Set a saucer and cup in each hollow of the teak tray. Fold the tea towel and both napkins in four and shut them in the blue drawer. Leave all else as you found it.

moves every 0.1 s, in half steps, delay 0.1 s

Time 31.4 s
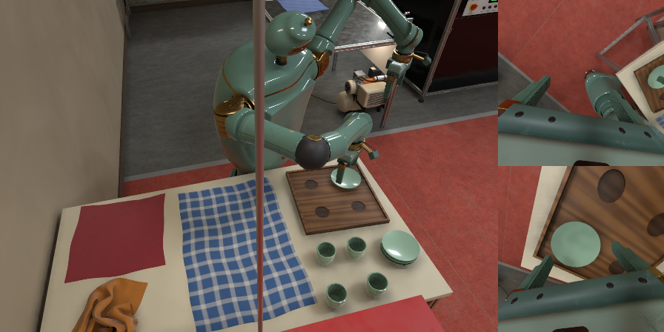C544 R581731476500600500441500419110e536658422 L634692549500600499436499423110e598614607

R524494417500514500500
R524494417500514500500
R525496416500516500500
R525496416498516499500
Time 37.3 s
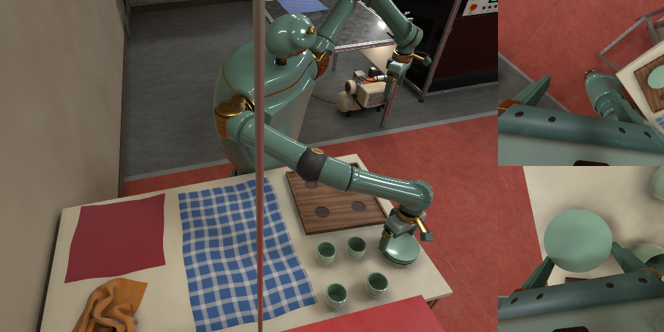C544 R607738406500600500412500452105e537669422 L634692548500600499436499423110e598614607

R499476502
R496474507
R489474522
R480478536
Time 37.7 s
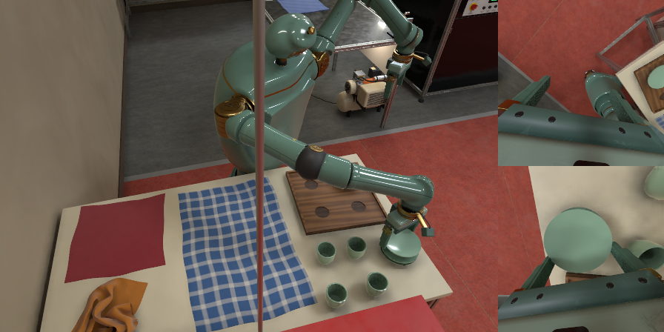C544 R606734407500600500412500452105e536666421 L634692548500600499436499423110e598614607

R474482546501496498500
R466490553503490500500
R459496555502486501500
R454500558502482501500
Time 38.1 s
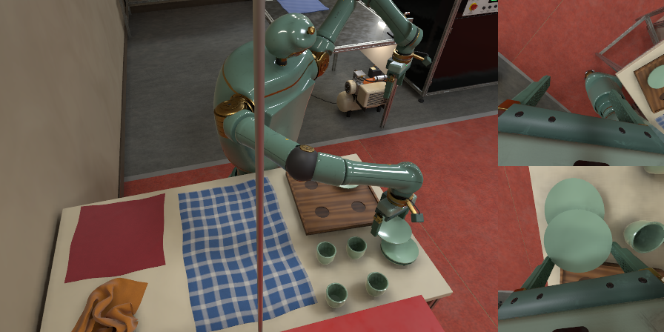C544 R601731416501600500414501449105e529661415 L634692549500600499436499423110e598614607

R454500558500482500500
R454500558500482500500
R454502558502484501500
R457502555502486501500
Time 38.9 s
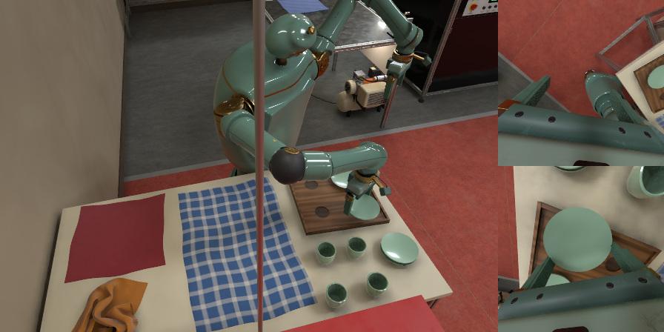C544 R581732440500600500428500430103e519657409 L634692549500600499436499423110e598614607

R458502551502492501500
R460502550502490501500
R460502550500490500500
R459502549500490500500
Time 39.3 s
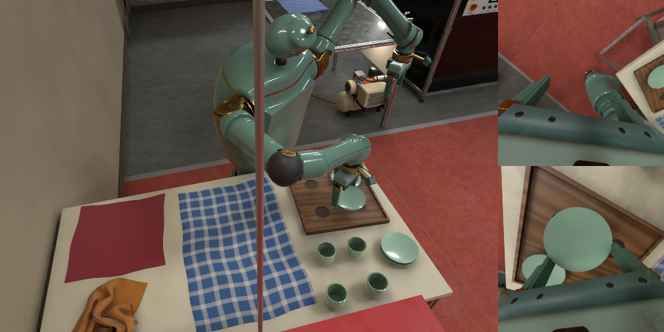C544 R573733450500600500433500426103e517657408 L634692548500600499436499423110e598614607

R458502551500490500500
R459504549502490501500
R462504546502492501500
R467502540500492500500
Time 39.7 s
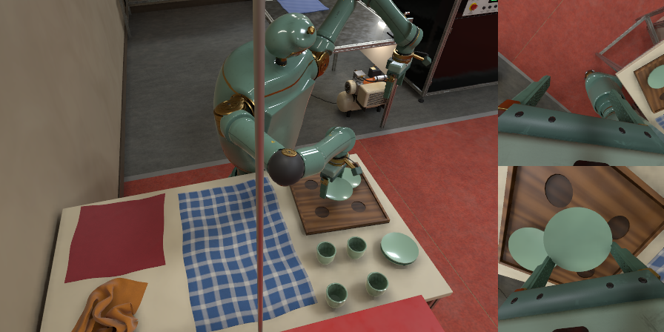C544 R563733461500600500439500421103e518657408 L634692549500600499436499423110e598614607

R473500532500494500500
R481500523500496500500
R490500512
hold
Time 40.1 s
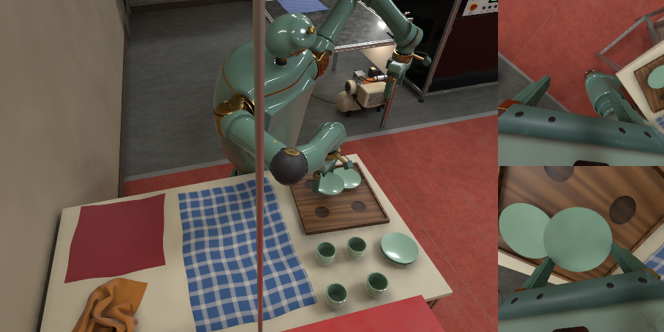C544 R558734467500600500442500418103e519658409 L634692549500600499436499423110e598614607

hold
R492500506
R481502513500498500500
R471504520
R467506524
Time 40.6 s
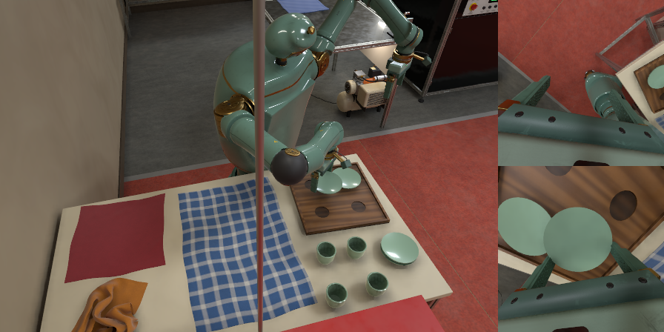C544 R557734468500600500442500418103e520658409 L634692548500600499436499423110e598614607

R464508527
R464508525
R472508518
R487504510
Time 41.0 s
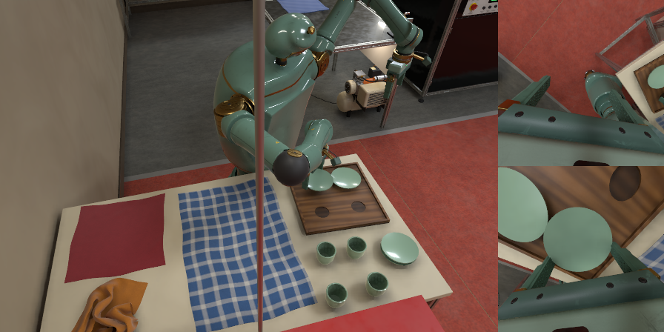C544 R549736474500600500443500418103e521660410 L634692549500600499436499423110e598614607

hold
hold
hold
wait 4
R504498495500506500500
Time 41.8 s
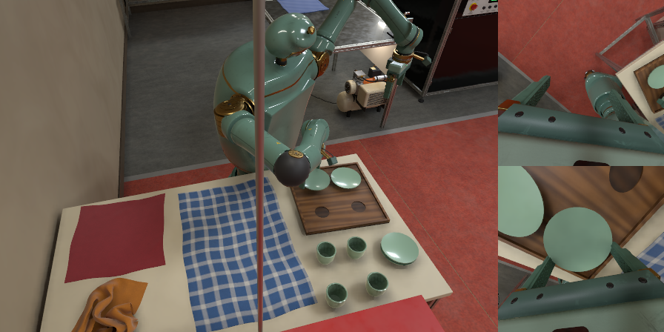C544 R547737475500600500443500418103e522660410 L634692549500600499436499423110e598614607

R511498491499512502500
R517500489499518502500
R522500487500522500500
R515500492500526500500
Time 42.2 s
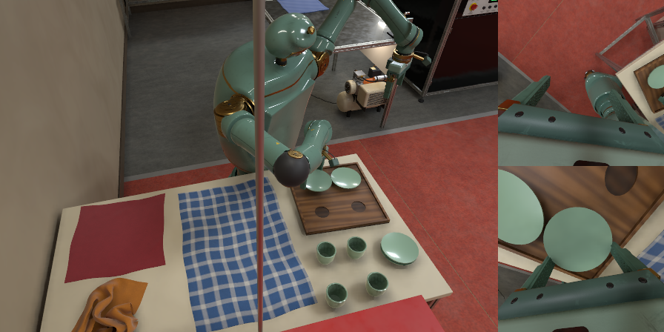C544 R550737473499600500436499423103e521661410 L634692549500600499436499423110e598614607

R507500498500528500500
R503500503500528497500
R502498504500530497500
R502498504500530500500
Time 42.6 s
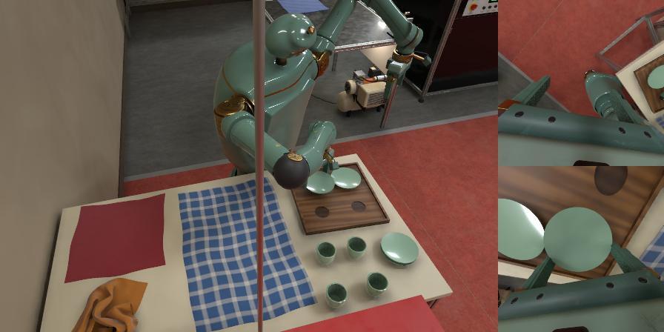C544 R552737472500600500422500437103e521663409 L634692549500600499436499423110e598614607

R501500506500528500500
R501500506500528500500
R499500507500530500500
R498500506500530500500
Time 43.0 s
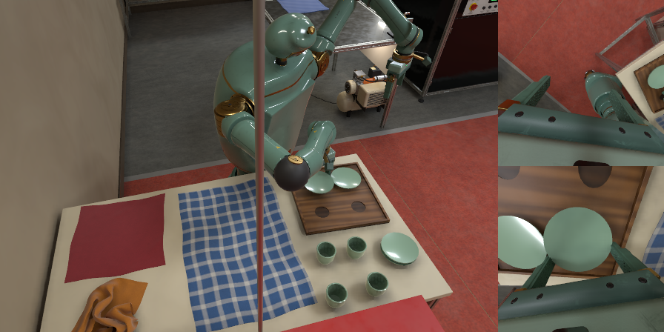C544 R552737473500600500410500456103e522665410 L634692549500600499436499423110e598614607

R496502507500526500500
R491504511500518500500
R487504515500510500500
R483506517
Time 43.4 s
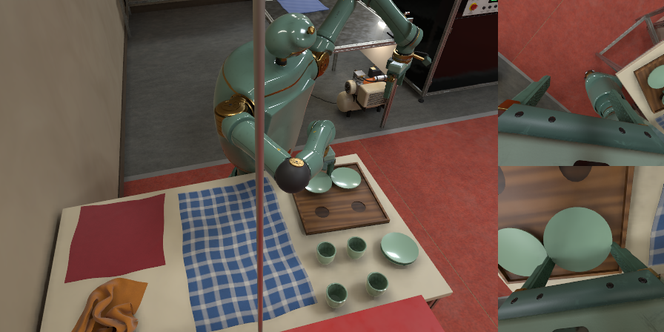C544 R552738475500600500403500474103e523667410 L634692548500600499436499423110e598614607

R482508516500502500500
R487508510
R493508505
R499506502
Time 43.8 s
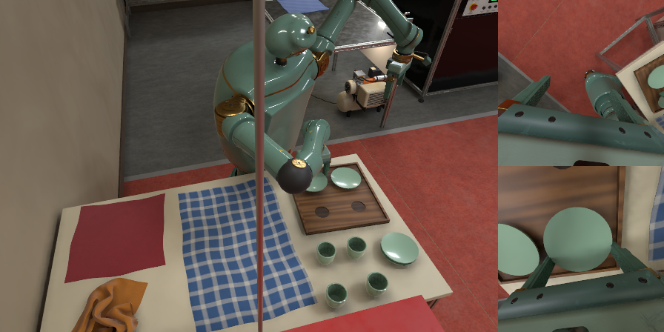C544 R548739478500600500403500476103e524669411 L634692549500600499436499423110e598614607

hold
hold
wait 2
R499500502
R499502502498500499500
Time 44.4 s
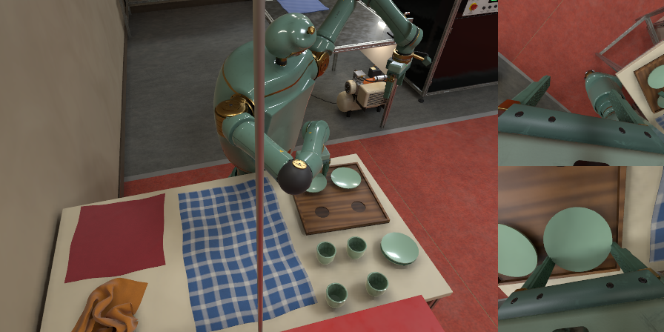C544 R548740478500600500403500476103e524670411 L634692549500600499436499423110e598614607

R499504502
R499504502
R500504500
R498504499
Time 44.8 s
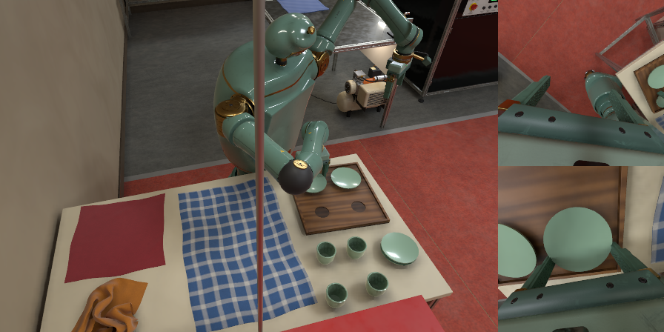C544 R548741478500600500403500476103e525670412 L634692549500600499436499423110e598614607

R498504499
hold
R499502502
R499504502
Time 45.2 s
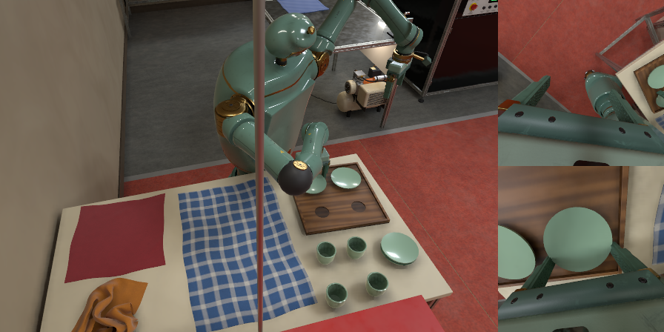C544 R548742478500600500403500476103e525671411 L634692549500600499436499423110e598614607

R500504500
R500498500
hold
hold
hold
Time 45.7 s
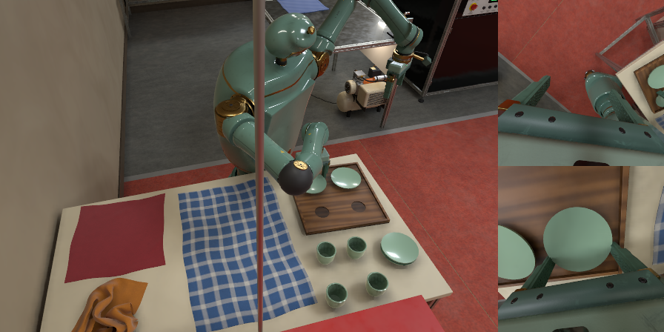C544 R548742478500600500403500476103e525671412 L634692549500600499436499423110e598614607

hold
hold
R500500500
R499500502502500501510
R499500502
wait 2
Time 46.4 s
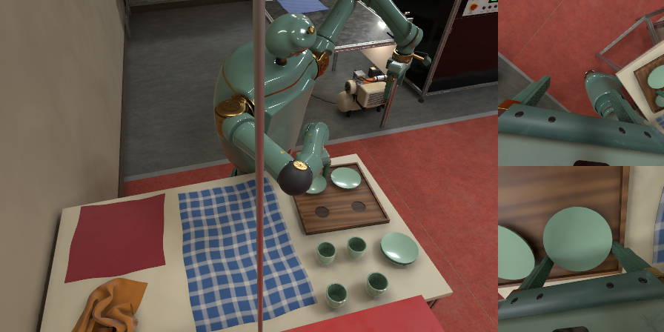C544 R548742478500600500403500476110e525671411 L634692549500600499436499423110e598614607

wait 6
R499494502
R500486500
R503476497
R508470491
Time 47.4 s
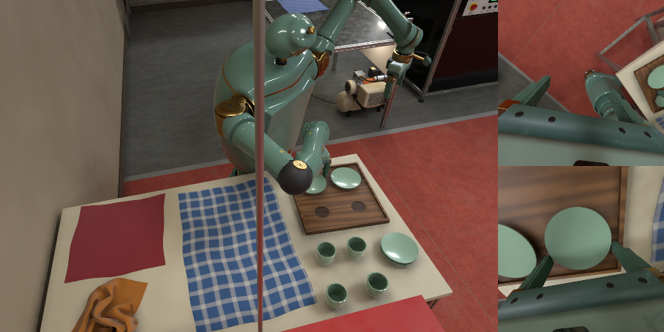C544 R548741478500600500403500476110e524670411 L634692549500600499436499423110e598614607

R515464482
R524464471
R537472456500496500500
R547484443500492500500
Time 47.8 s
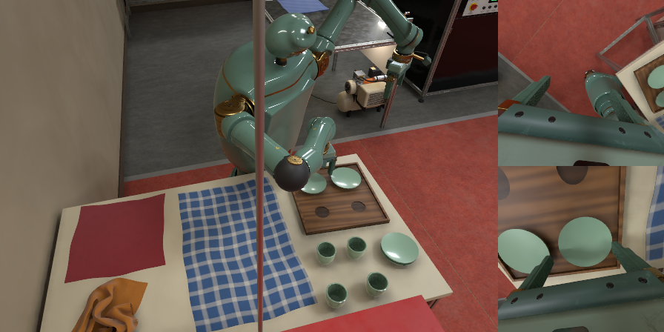C544 R553733473500600500403500476110e522665410 L634692549500600499436499423110e598614607

R554492438498490499500
R557496435498490499500
R558498434498490499500
R556498432498490499500
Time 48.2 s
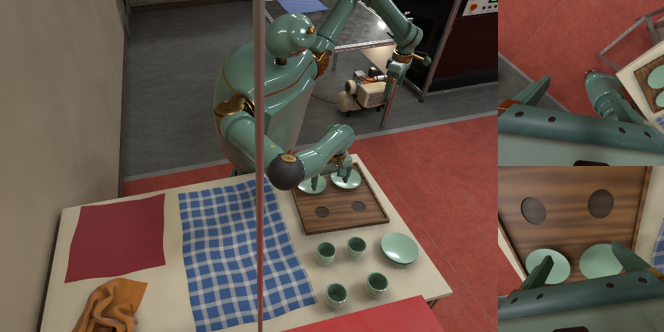C544 R563732462500600500405500469110e517661407 L634692549500600499436499423110e598614607

R556498432498492499500
R559498432498492499500
R558500434498490499500
R558498434498490499500
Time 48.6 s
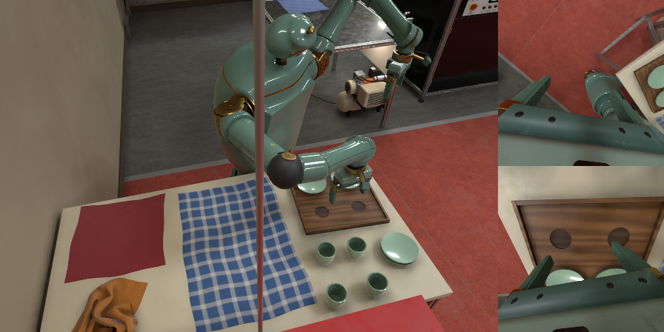C544 R578732445500600500408500462110e517660408 L634692549500600499436499423110e598614607

R558498434498490499500
R556500432498490499500
R556502432498490499500
R552502434498490499500
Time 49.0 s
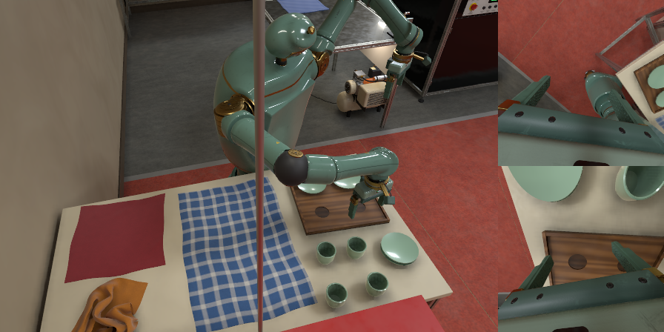C544 R590732431499600500411499455110e522660410 L634692549500600499436499423110e598613607

R544504441
R535508449498498499500
R529510453
R526512457
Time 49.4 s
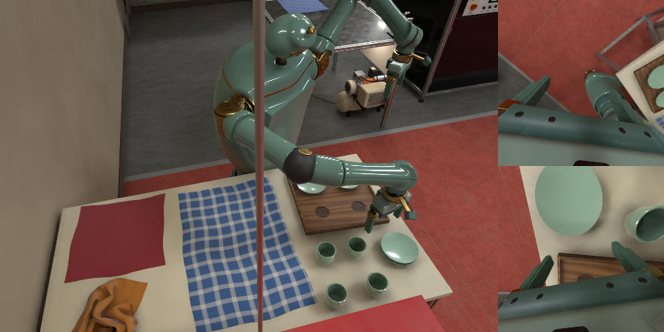C544 R599733419500600500413500451110e528662414 L634692549500600499436499423110e598613607

R523512460
R521510463
R516506472
R511506481
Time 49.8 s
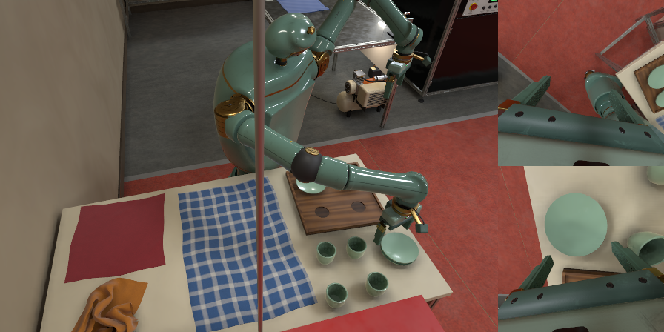C544 R605735410500600500413500452110e533666418 L634692548500600499436499423110e598614607

R505504491
hold
R500498500
hold
hold
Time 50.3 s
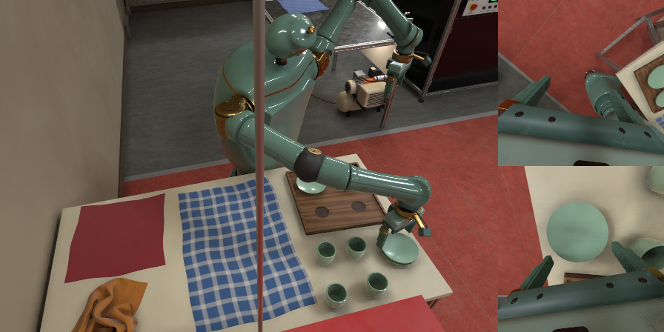C544 R606736408500600499413500452110e535667420 L634692548500600499436499423110e598614607

hold
R500502500
R500506497
R500510497
R500510500
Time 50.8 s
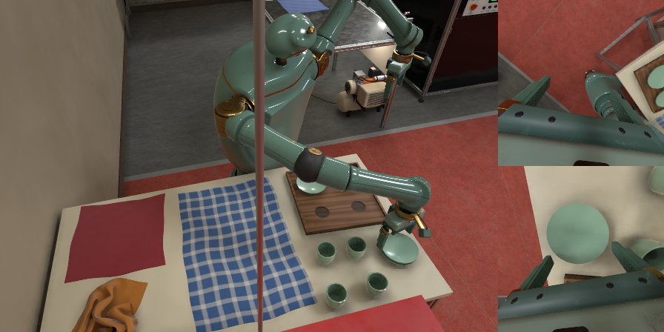C544 R606737408500600499412500452110e535668420 L634692549500600499436499423110e598614607

R500510500
R498510499501500498500
R498512499
R500510497
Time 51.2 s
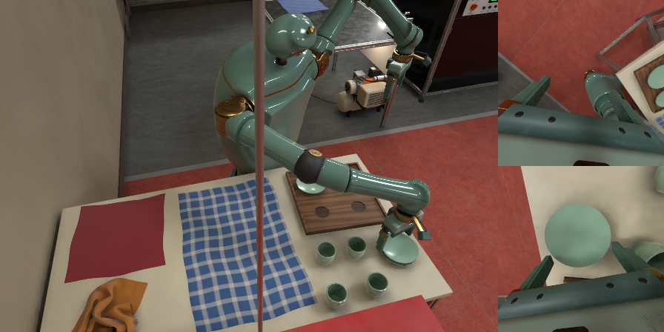C544 R606740407500600500413500452110e536669421 L634692549500600499436499423110e598614607

R504504495
R504500493
R504500493
R504500493
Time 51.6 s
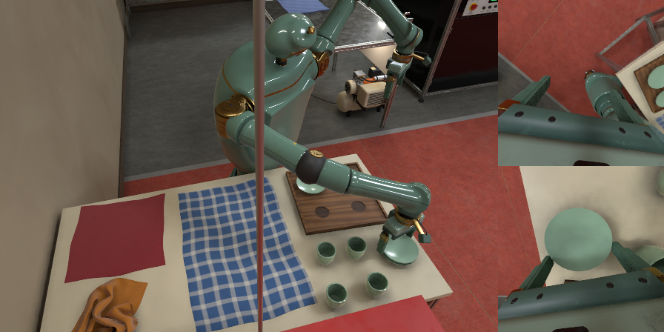C544 R607741406501600500413501452110e537671422 L634692549500600499436499423110e598614607

hold
hold
hold
R498498499500500500460
R498498499500500500460
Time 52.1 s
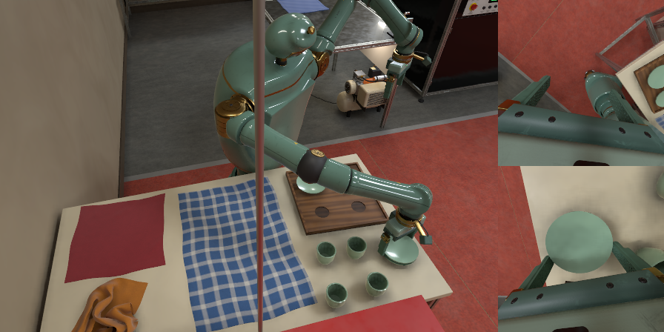C544 R607741405501600500413501452110e538671423 L634692549500600499436499423110e598614607

R499498502500500500490
R499498502500500500490
R500498500500500500490
hold
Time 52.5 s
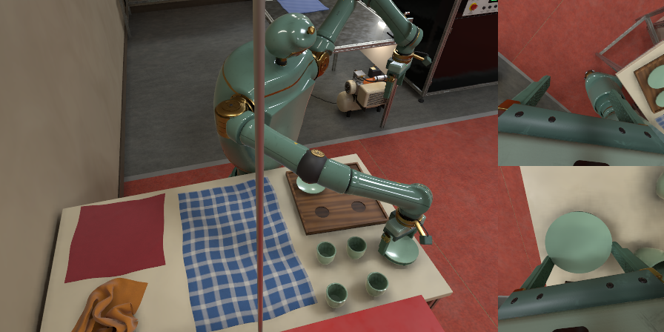C544 R607741405500600500413501451106e538671423 L634692548500600499436499423110e598614607

hold
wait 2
R499492502
R499486502
R499478502
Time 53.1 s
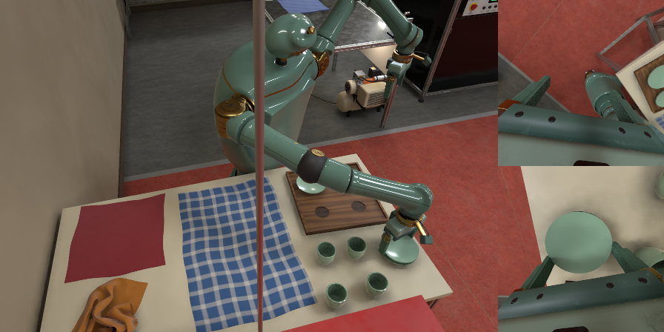C544 R607740405500600500413500452106e538671423 L634692548500600499436499423110e598614607

R495474506
R492470519
R485472534
R475476542500496500500
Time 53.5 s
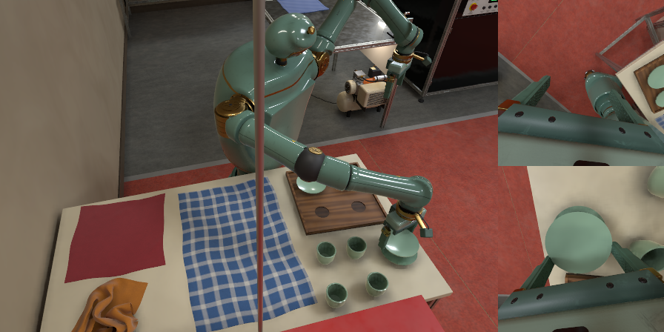C544 R606735408501600500413500452106e536667421 L634692548500600499436499423110e598614607

R469482547502490501500
R462488552502486501500
R454492555502482501500
R448494553502478501500
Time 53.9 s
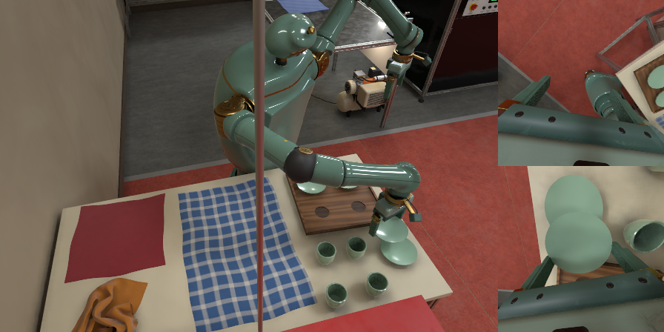C544 R599732418501600500417500445106e528662415 L634692548500600499436499423110e598614607

R446498549500478503500
R445500540499480502500
R443502533502482501500
R440504528502484501500
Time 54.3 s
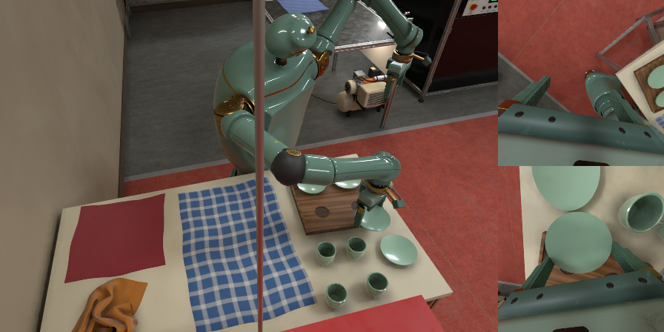C544 R587732428500600499426500433106e520659409 L634692549500600499436499423110e598614607

R440504522502484501500
R439506520500484500500
R441506518499484502500
R445506516500486503500e463506485
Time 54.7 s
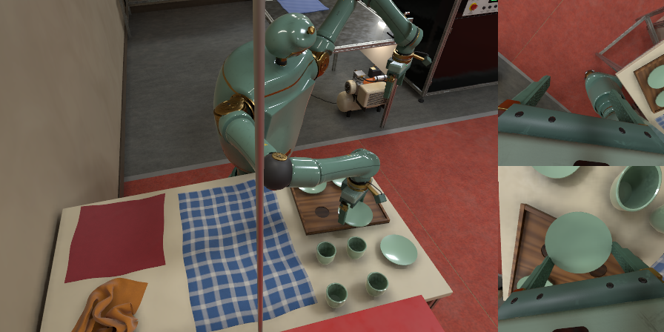C544 R574733432501600499435500424106e511658405 L634692549500600499436499423110e598614607

R450504516502488501500
R461504512502490501500
R472502508500492500500
R485500506
